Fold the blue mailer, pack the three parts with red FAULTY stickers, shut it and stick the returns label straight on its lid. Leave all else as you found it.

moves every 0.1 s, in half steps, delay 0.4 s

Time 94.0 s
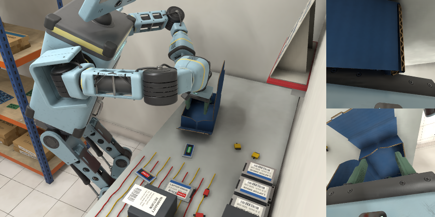C534 R531669496503598520413493549064e495596419 L556693549566574488529490595014e510613621

R496502462514534507500
R496506462514536507497
R495508464515536505500e464508456
R495508464515534505497e461506456
R495508464515534505500e460508458
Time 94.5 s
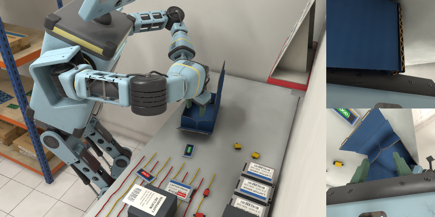C534 R528666488506595531434480573058e486597405 L556693549566574488529490595014e510612621

R498508463515536505497
R495510464514536507500
R495508464514534507497
R494512466513534504500
R495518469515534505497
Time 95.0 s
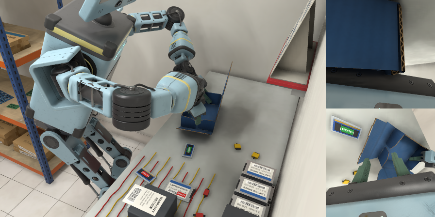C534 R527667478514590541463466586049e476599393 L556693549566575488529490595014e510613621

R497524474515534505500
R498530481515536505497e473514482
R500534491514536507500
R501536498513534506497
R502540501513530504500
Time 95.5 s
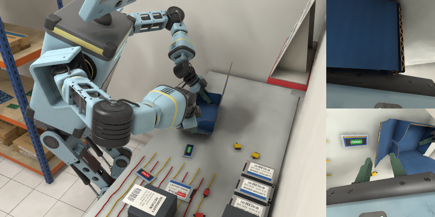C534 R525671469525585547494453588043e465604385 L556693549566575488529490595014e510613621

R501538503512524503497
R503538504505514503500
R505534503502506501497
R505524503
R505512503499500502497
